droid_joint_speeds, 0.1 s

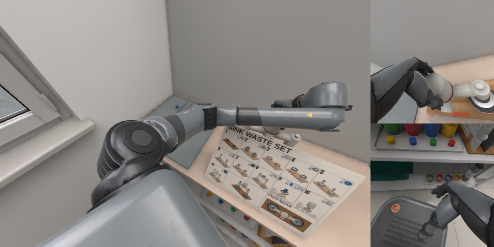R joints -14 13 -33 51 -148 15 -162, 190 -65 478, -37 37 -85, 90 -9 -43, 96, tips 17 -13 122, 29 106 123, 6 107 125, -18 107 121. L joints 61 30 -47 84 26 -111 95, 678 142 1074, 1 0 -100, -62 -79 -1, 67, tips 17 -5 124, 27 -89 125, 6 -88 125, -13 -40 66. Torso joints 710. Base. Head 54 46. Camera 97 66 1466, 41 56 -72, 81 -59 0

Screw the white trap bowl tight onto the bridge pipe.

[-0.02, -0.02, 0.03, 0.02, -0.05, 0.01, 0.01, 0.00, 0.000, 0.000, 0.000, 0.000, 0.000, 0.000, 0.000, 0.000, 0.000, 0.000, 0.000, 0.000, -0.30, 0.50, 0.09, 0.67, 0.18, 0.79, -1.12, 0.35, 0.000, 0.016, 0.000, 0.000, 0.000, 0.000, 0.000, -0.021, -0.005, 0.000, 0.000, 0.000, 0.000, 0.000, 0.000, 0.00, 0.00, 0.00]
